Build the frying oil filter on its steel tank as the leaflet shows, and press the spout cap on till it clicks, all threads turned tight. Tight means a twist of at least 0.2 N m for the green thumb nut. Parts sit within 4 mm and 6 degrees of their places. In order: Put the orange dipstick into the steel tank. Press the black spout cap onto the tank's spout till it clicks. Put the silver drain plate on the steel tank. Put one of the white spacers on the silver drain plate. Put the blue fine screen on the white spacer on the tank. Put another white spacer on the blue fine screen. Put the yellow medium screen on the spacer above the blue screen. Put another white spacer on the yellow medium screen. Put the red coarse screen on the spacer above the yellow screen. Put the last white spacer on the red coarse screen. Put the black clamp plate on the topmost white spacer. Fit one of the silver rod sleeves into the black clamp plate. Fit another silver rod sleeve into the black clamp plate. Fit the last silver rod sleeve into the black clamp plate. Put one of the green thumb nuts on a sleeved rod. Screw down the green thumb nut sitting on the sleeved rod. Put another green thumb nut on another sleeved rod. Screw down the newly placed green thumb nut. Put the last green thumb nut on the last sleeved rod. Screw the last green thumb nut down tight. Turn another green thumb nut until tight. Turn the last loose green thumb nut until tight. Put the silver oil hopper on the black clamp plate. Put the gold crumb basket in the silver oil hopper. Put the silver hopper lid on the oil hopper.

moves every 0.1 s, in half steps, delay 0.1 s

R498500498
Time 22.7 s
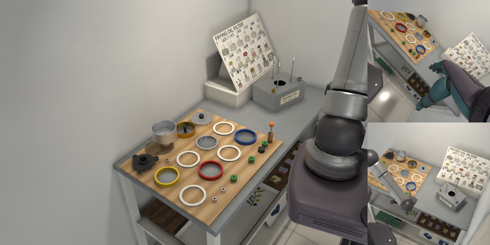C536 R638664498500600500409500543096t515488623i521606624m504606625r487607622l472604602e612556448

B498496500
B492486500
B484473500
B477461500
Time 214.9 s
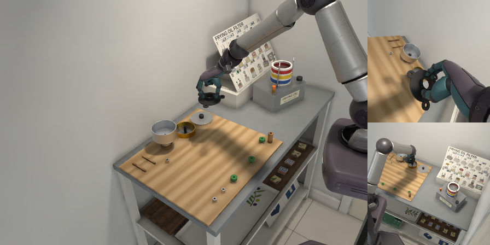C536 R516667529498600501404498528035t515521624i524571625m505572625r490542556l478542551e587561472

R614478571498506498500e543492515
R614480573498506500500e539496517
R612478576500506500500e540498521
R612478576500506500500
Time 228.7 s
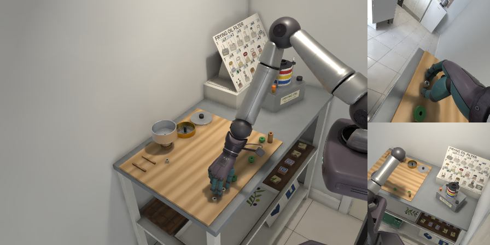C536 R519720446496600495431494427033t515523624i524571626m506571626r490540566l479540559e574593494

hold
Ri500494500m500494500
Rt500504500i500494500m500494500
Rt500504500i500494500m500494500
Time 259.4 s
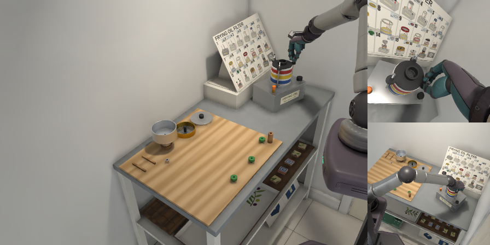C536 R620667600498600506478494597006t515534624i524555626m506557625r490543556l478542551e639573495

R500512498
R500512498
hold
hold
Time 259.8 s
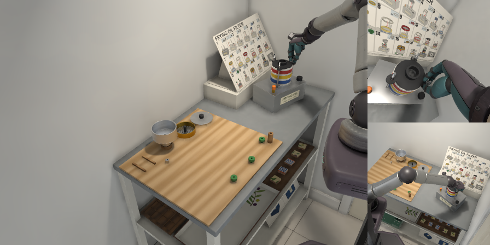C536 R620669600498600506478494597006t515534624i524555626m506557625r490543556l478542551e639574496

hold
hold
R502498496t502508498i498495498m500496498
Rt501503499i499498499m500499499
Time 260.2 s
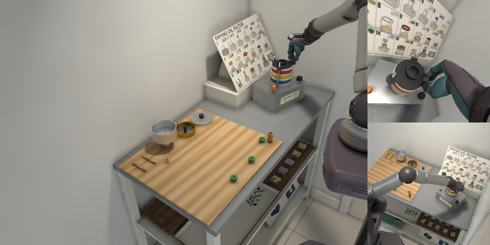C536 R620669600498600506478494597006t515534624i524555626m506557625r490543556l478542551e639574496

Rt500499500i500501500m500501500
R500498498t500497500i500503500m500503500
Rt500495500i500505500m500505500
Rt500490500i501513499m500510500r500500503l500498504
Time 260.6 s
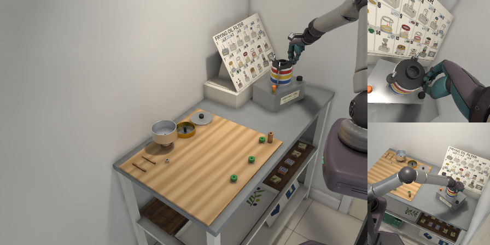C536 R620669600498600506478494597010t515533624i524557626m506559625r490543556l478542551e639574495

Rt500494500i500510499m500508500r500499504l500499503
Rt500498500i500505500m500504500r500498507l501498505
Rr500499504l500500503
Rr499500503l500500503
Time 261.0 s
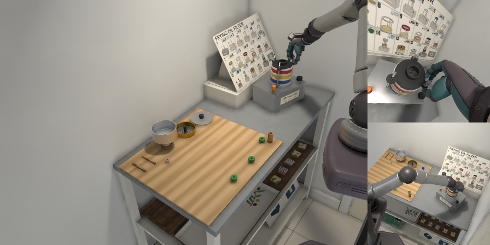C536 R620669600498600506478494597027t515526624i524568625m506568625r490541562l479540556e639574496

Rr500500502l500500502
Rr500500502
Rr500500502l501500501
Rl501500501
Rr500499501
R500480498t500497500i500504500m500503500l500499501
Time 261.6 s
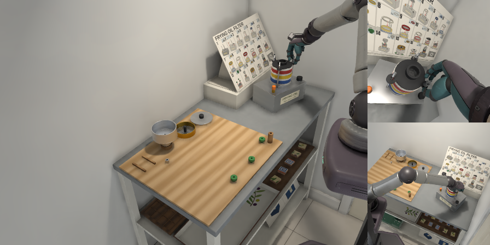C536 R620669600498600506478494597026t515526624i524567625m506567625r490541565l479540559e639574496

R500450498
R490426481m500503500
R472420452
R454442419500502500500
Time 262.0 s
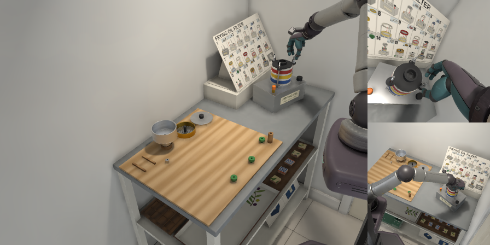C536 R619661599498600506478494597032t515523624i524571625m506571625r490540566l479539560e638571493

R440476398500504500500
R433508387500508500500
R429528383498510500500
R429534383498512500500
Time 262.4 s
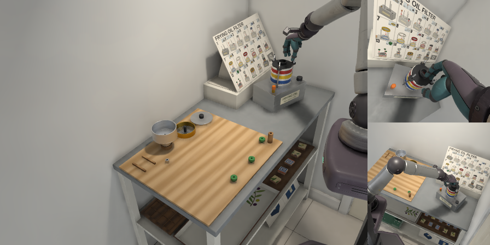C536 R609658582499600507481493598033t515523624i524571625m506571625r490540566l479539560e631559482

R429538383500512500500
R431538383500512500500
R431538385500512500500
R431536389498512500500
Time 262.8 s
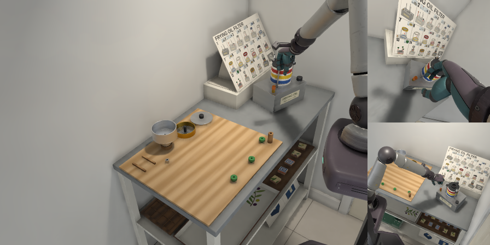C536 R596665563499600506488493599033t515523624i524571625m506571625r490540566l479539560e615553472

R430534395500512500500
R428536399500512498500
R424536402500512498500
R418538404500512498500
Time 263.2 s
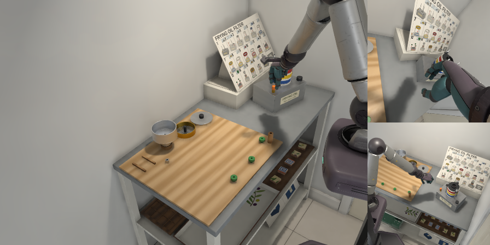C536 R582672543500600506496494600033t515523624i524571625m506571625r490540566l479539560e589553457

R412538404500512500500
R407538407500512500500
R401540411500512500500
R397540414500512500500
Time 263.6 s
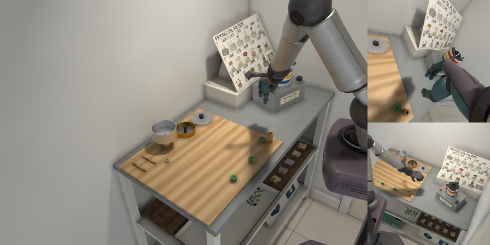C536 R569678529500600506503494600033t515523624i524571625m506571625r490540566l479539560e572559445

R391542420500512500500
R390542424500512500500
R386542431500514500500
R383540437500514500500
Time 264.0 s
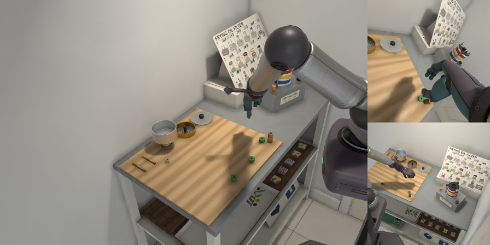C536 R550685515501600506511494599033t515523624i524571625m506571625r490540566l479539560e554574421

R381540443500512500500
R380540447500512500500
R378542453500512500500
R374542458500514500500
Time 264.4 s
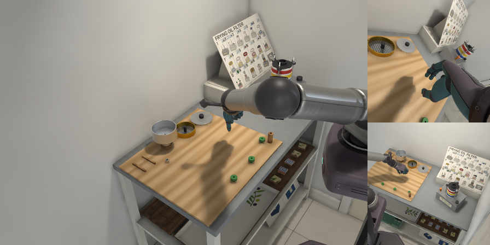C536 R526693504501600507520493598033t515523624i524571625m506571625r490540566l479539560e545601399

R373540464498514500500
R373540468498512500500e478594502
R373538472500512500500
R373538472500512502500
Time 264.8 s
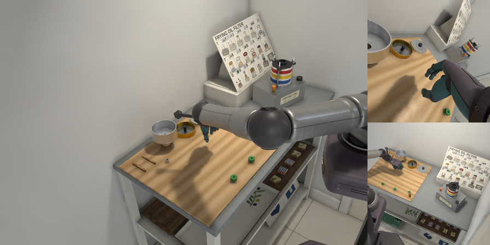C536 R506699499502600506526494596033t515523624i524571625m506571625r490540566l479539560e542613397

R371538470500512502500
R373538472498510502500
R373538472498508500500
R380536473
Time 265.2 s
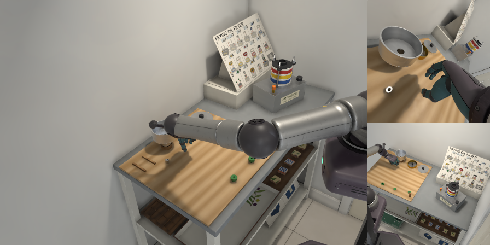C536 R484706494502600506533493594033t515523624i524571625m506571625r490540566l479539560e538627405

R394532476500504502500
R416524480
R449514486
hold
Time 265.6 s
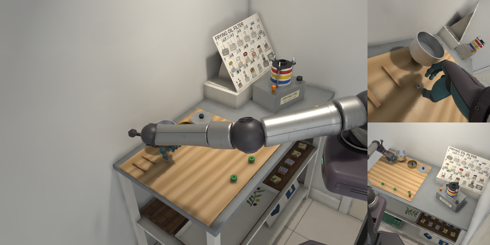C536 R466712490503600506536493593033t515523624i524571625m506571625r490540566l479539560e535638422

hold
R500498500
hold
hold
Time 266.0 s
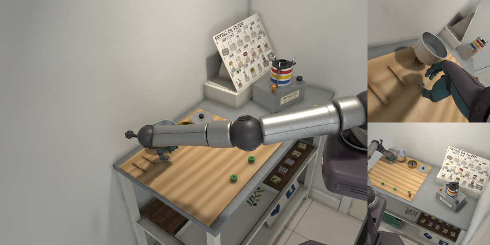C536 R464712490502600506536494593033t515523624i524571625m506571625r490540566l479539560e535640427

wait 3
R506498502
hold
R506498502
hold
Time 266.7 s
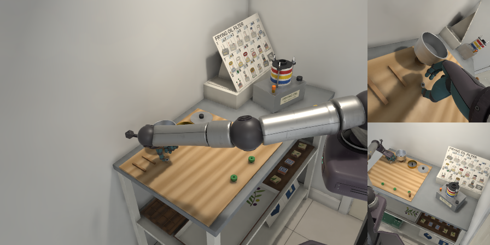C536 R464712490502600506536494593033t515523624i524571625m506571625r490540566l479539560e535640426

hold
R504498502
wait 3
R504514502
R504528500
R504534500
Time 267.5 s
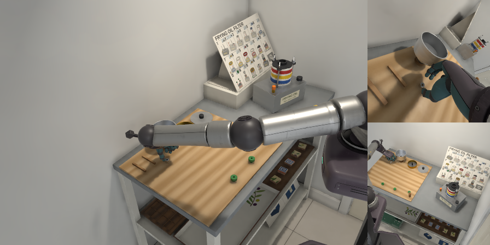C536 R464713490502600506536494593033t515523624i524571625m506571625r490540566l479539560e535640426

R504528500
R504522500
R504516502
R502510502
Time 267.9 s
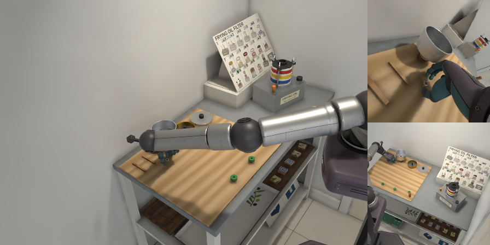C536 R464718490502600506536494593033t515523624i524571625m506571625r490540566l479539560e536643429

R504504502
hold
Rt500505500i499495500m500495500
hold
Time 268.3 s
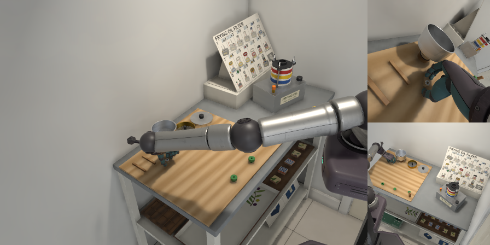C536 R464720490502600506536494593033t515523624i524571625m506571625r490540566l479539560e536644430

Ri500495500m500495500
Rt500504500i500495500m500495500
Ri500495500m500495500
Rt500503500i500494500m500495500
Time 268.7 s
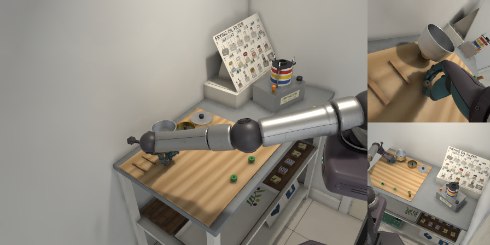C536 R464720490502600506536494593019t515529624i524564626m506564625r490540566l479539560e536644430

Rt500503500i500494500m500495500
Rt500503500i500494500m500495500
Rt500504500i500494500m500495500
Rt500499500i500494500m500495500
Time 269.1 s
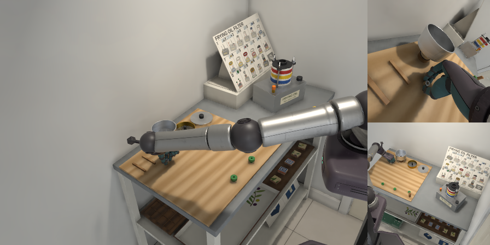C536 R464720490502600506536494593011t515532624i524558626m506558625r490540566l479539560e536644430

Rt500502499i500498499m500499499
Rt500507498i499498498m500498498r500500499l500501499
Rt501513497i499497498m500497498r500500497l501500497
Ri499496498l501501497
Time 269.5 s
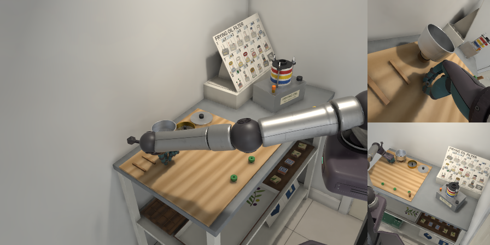C536 R464720490502600506536494593008t515532624i524555625m506556625r490540566l478539559e536644430

Rt501511497i499494498m499495498r500500497
R504492500m499494497r500500497l501500498
R504488500r500500497l500500498
R502480500r500500497l500500498
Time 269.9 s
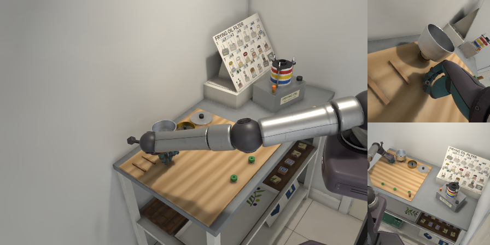C536 R464720490502600506536494593006t515534624i524555625m506556625r490540562l479540556e536644429

R504476502
R504468502m500495498r500501497l500501498
R504464502
R504472500
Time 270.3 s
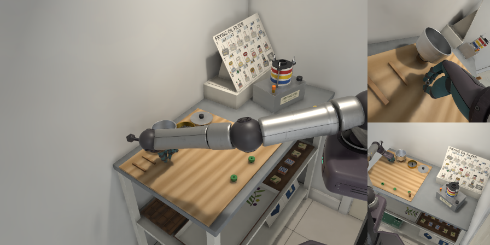C536 R464716490502600506536494593006t515534624i524555625m506556625r490540559l479540554e535642428

Rr500501499l500501498
R502494502
hold
Rr499501499
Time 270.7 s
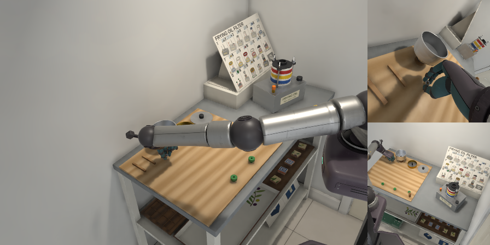C536 R464713490502600506536494593006t515534624i524555625m506556625r490541557l478541551e535639426

hold
R514486503
R535466505e502472446
R563450511500496500500e505450411
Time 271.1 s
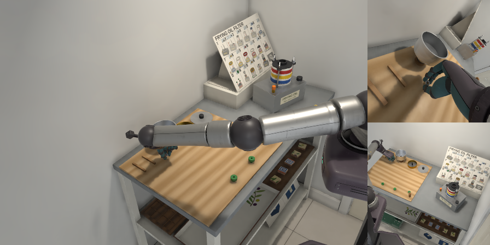C536 R465712490502600506536494593006t515534624i524555625m506556625r490542556l478542551e535637423

R591446515500494500500e512438395
R612448519500492500500e522432396
R624454522500488500500e525434408
R630456524500484500500
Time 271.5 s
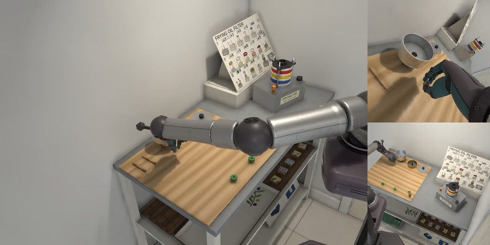C536 R477704492501600506533494594006t515534624i524555625m506556625r490542556l478542551e537629409

R634458526500482498500
R634460526502482498500
R634460526502480500500
R632462526502480500500
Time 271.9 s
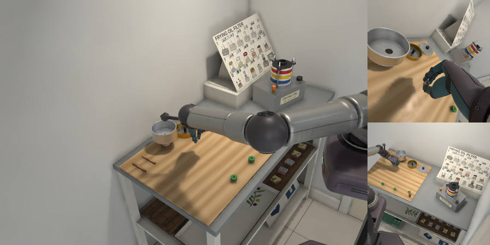C536 R502696497501600506521494598006t515534624i524555625m506556625r490542556l478542551e543611396

R631460530500480500500
R629460536500480498500
R628458542500480500500
R624458549500480500500
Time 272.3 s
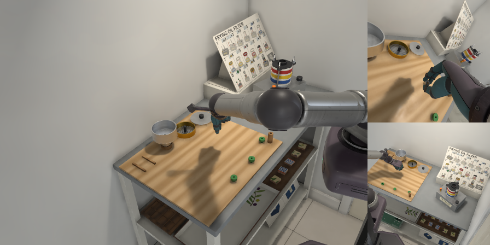C536 R524689502500600506509494599006t515534624i524555625m506556625r490542556l478542551e548591400

R621458555500480500500
R617458561502480500500
R612458568500480500500
R608458574500480500500
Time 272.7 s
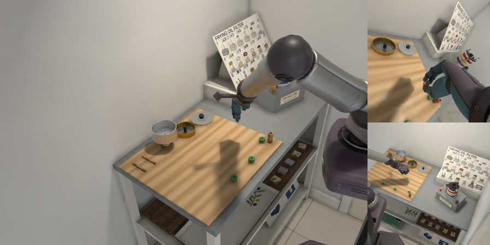C536 R542683510499600506498494600006t515534624i524555625m506556625r490542556l478542551e555574415

R603456582500480500500
R595458585500480500500
R583460582500482502500
R574462578500484502500
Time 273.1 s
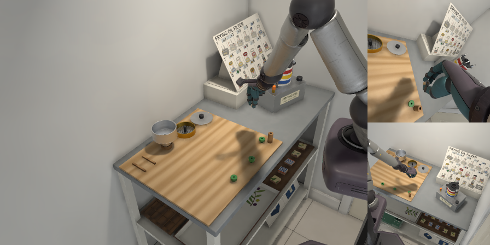C536 R560676523499600505486495599006t515534624i524555625m506556625r490542556l478542551e574556441

R566464577502486502500
R560466576502486500500
R556468574500486500500
R554470576500486500500
